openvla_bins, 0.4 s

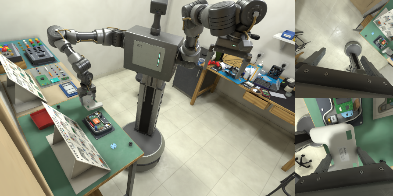R -414 22 1205, -12 77 63, -75 35 -57, 78. L 279 -104 650, -12 76 63, -92 -33 21, 110. Camera 914, 12 -77 -63

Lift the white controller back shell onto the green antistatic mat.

117 152 162 128 128 128 157 128 128 128 128 128 128 255
